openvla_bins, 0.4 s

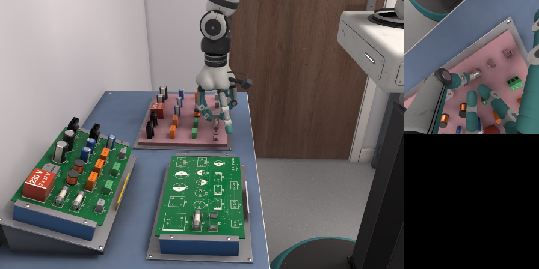R 36 -55 1036, 0 86 51, -100 -2 4, 20, tips 0 -18 147, 112 -37 129, 10 15 147, -10 15 147, -113 -36 129. Base. Camera 516, -1 -86 -51

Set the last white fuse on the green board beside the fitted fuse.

129 135 132 128 128 128 31 128 128 128 128 128 128 128 128 128 128 128 128 128 128 128 128 128 128
